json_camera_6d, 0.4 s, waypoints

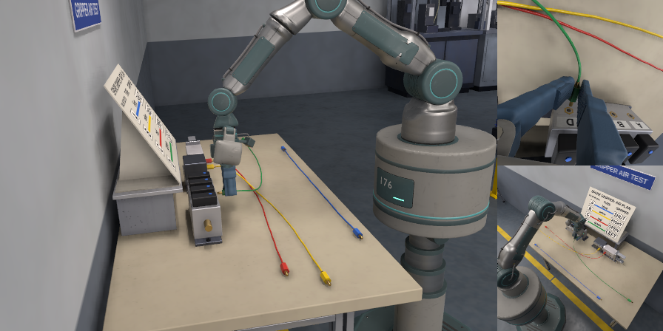R -51 72 1300, 8 99 14, 17 13 -98, 12. Base. Camera 554, -4 -94 -33
{"arm": {"position": [-0.051, 0.072, 1.300], "rotation": [0.982, -0.100, 0.163, 0.174, 0.126, -0.977], "gripper": 0.012}, "base": [0.000, 0.000, 0.000]}

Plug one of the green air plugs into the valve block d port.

{"arm": {"position": [-0.059, 0.072, 1.301], "rotation": [0.981, -0.106, 0.161, 0.173, 0.119, -0.978], "gripper": 0.000}, "base": [0.000, 0.000, 0.000]}
